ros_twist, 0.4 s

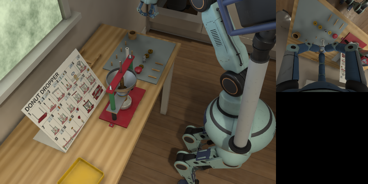R 483 -287 310, 0 2 -100, 1 100 2, 18, tips 0 -17 132, 15 8 131, -15 8 132. Base. Camera 86 862 1120, 24 -60 -77, -93 -37 0

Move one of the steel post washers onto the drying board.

twist: {linear: {x: 0.001, y: -0.165, z: -0.166}, angular: {x: 0.00, y: 0.00, z: 0.00}}
gripper: {position: 0.003}
thumb: {thumb_x: 0.000, thumb_y: 0.000, thumb_z: 0.000}
index: {index_x: 0.000, index_y: 0.000, index_z: 0.000}
middle: {middle_x: 0.000, middle_y: 0.000, middle_z: 0.000}
cmd_vel: {linear: {x: 0.000, y: 0.000}, angular: {z: 0.000}}
